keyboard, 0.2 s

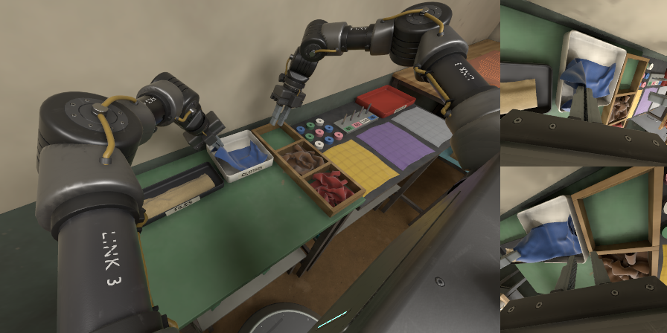R 119 481 661, -30 93 -23, 82 37 44, 26. L -81 502 554, 36 87 35, 77 -49 42, 3. Base. Camera 615, 3 74 67, 100 -5 0

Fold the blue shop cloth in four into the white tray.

L> a7 r2 s4 z3
